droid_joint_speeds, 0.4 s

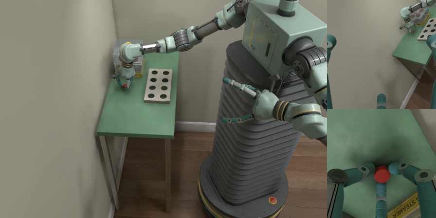R joints 41 29 -16 51 57 -97 117, 583 -458 19, 14 -10 -99, -8 -99 9, 26, tips 0 -20 147, 19 11 147, -19 11 146. L joints -6 64 36 136 -79 63 -138, 366 249 483, 51 -83 -21, -86 -48 -17, 142, tips 0 82 147, 71 -41 147, -71 -41 147. Torso joints 482. Base. Camera 836 913 1217, -23 -67 -71, -94 34 -1

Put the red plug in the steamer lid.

[0.00, 0.00, 0.00, 0.00, 0.00, 0.00, 0.00, 0.94, 0.000, 0.008, -0.003, -0.008, -0.005, -0.004, 0.005, -0.003, 0.000, 0.00, 0.00, 0.00, 0.00, 0.00, 0.00, 0.00, 0.00, 0.000, 0.000, 0.000, 0.000, 0.000, 0.000, 0.000, 0.000, 0.000, 0.000, 0.000, 0.000, 0.000]
